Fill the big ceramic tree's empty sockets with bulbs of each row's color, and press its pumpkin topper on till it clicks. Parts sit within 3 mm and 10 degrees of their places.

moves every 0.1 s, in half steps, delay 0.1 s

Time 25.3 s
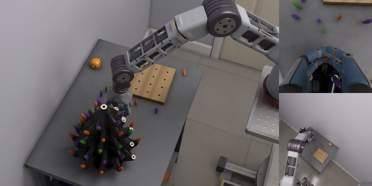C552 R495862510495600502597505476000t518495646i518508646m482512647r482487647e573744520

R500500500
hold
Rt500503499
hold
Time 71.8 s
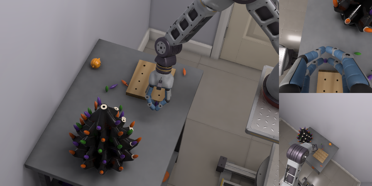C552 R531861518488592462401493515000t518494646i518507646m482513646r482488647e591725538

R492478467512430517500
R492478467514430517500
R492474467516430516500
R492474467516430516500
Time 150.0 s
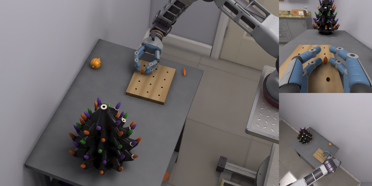C552 R520870573465521409406494535022t518480647i518519647m482519647r482481647e581777598

hold
R500496500
R500488500
R500474500
R500460500
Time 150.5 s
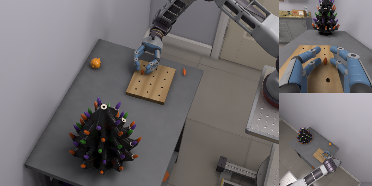C552 R520869573465521409406494535024t518480647i518520647m482520647r482480646e581776597

R500458500505506493500
R496472500514514482500
R494486499523524469500
R490492499530532460500
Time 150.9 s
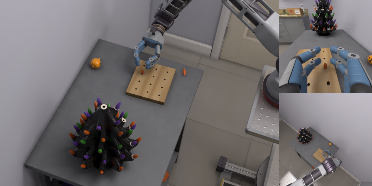C552 R520863573461530413409499541024t518480647i518520647m482520647r482480646e583767595

R490492499535538456500
R490494497539542453500
R491496493539544453500
R493496491539546455500
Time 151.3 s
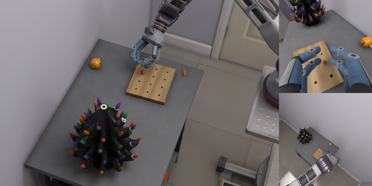C552 R517862574454561436425512565024t518480647i518520647m482520647r482480646e588748585

R495498491540548461500
R497500490539546467500
R499504488533542474500
R499504490526534483500
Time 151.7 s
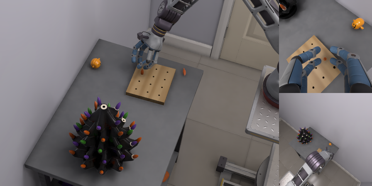C552 R517863573457585469453508588024t518480647i518520647m482520647r482480646e591734568

R499502492519524490500
R500502496511514495500
R502502498508508497500
hold
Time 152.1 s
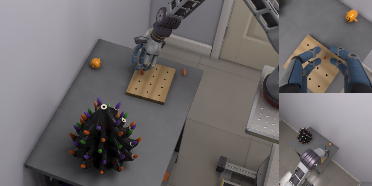C552 R517864572460590485467501594024t518480647i518520647m482520647r482480646e592730560

R500500498
hold
hold
R500504500
R498506498
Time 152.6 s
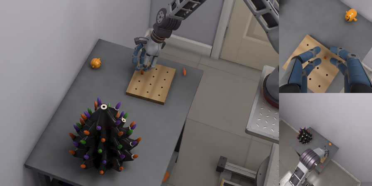C552 R517864572460591487468500595024t518480647i518520647m482520647r482480646e592729559

R498512496
R497514494
R498522496
R500524498
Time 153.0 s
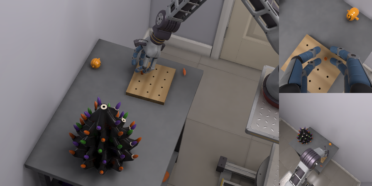C552 R516866571460591487468500595024t518480647i518520647m482520647r482480646e590731559

R500528500
R500524500
R500518500
R500512500
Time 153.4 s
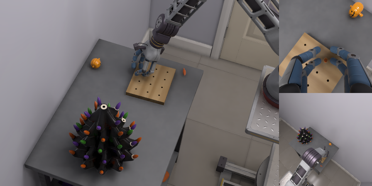C552 R516871571460591487468500595024t518480647i518520647m482520647r482480646e587734560

hold
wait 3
Rt500502500i500498500m500498500r500501501
Rt500505500i500495500m500495500r500504501
Rt500505500i500495500m500495500
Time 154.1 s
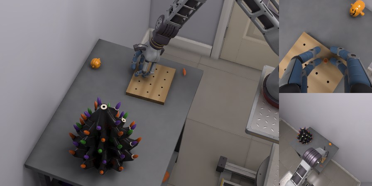C552 R516872571460591487468500595022t518481647i518519647m482519647r482480647e586735561

Rt500505500i500495500m500495500r500506500
Rt500505500i500495500m500495500r500506500
Rt500505500i500495500m500495500r500506500
Rt500505500i500495500m500494500r500506500
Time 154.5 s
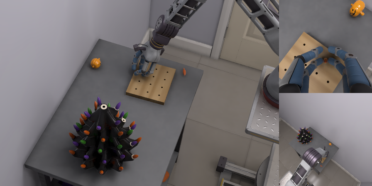C552 R516872571460591487468500595010t518487647i518514647m482514647r482486647e586735561

Rt500505500i500495500m500499499r500501499
Rt500505500i500495500
Rt500502500m500496499r500504499
R500498500t500502498i500495497m500491497r500510497
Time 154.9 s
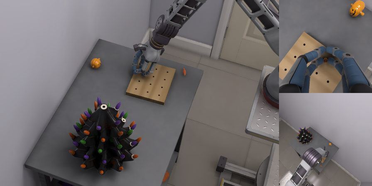C552 R516872571460591487468500595000t518494647i518508647m482513647r482486647e587735561

R500488500t500505497i500490495m500486495r500515495
R500474500i500492496m500488495r500513495
R500454498500498500500t500502499i500497498m500492497r500508497
R497442494502490502500
